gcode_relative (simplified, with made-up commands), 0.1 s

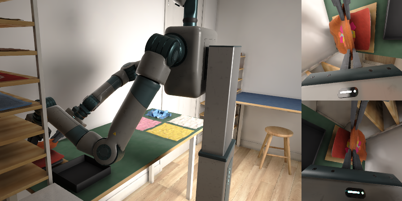R 639 300 909, 48 55 -68, 85 -10 52, 7. L 651 428 910, 52 -1 -86, -85 10 -51, 9. Base. Camera -312 1059 1396, 45 -86 -24, -88 -47 2

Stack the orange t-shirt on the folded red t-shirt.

T1 G91 G1 X-6.0 Y0.8 Z-5.9 A0.0 B-0.8 C0.0 S4.0
T2 G91 G1 X-6.7 Y0.7 Z-5.1 A0.0 B0.0 C0.0 S5.2
